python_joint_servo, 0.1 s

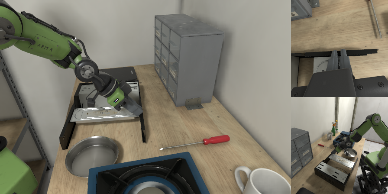R joints -60 44 32 100 41 -1 16, 231 510 939, 44 46 -77, 72 -69 0, 7. Torso joints 192. Camera 563 84 1335, -48 69 -54, 83 56 -2
arm.servo_j([-1.045, 0.774, 0.559, 1.743, 0.707, -0.021, 0.284])
arm.gripper.move(0.007)
torso.move(0.192)

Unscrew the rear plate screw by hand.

arm.servo_j([-0.953, 0.746, 0.568, 1.806, 0.552, -0.074, 0.114])
arm.gripper.move(0.000)
